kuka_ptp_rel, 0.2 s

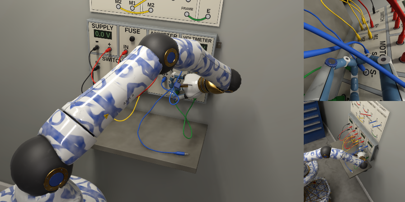R joints 28 55 -7 67 70 82 -76, 669 -110 991, 42 79 -45, 78 -5 62, 1, tips 0 -1 134, 12 6 133, -10 6 133. Torso joints 519. Base. Camera -290 -312 1456, 85 25 -47, 30 -95 5

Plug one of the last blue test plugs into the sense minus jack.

PTP_REL {A1 0.56, A2 -1.74, A3 0.53, A4 3.96, A5 2.18, A6 -2.58, A7 -2.82}
GRIP(0.0)
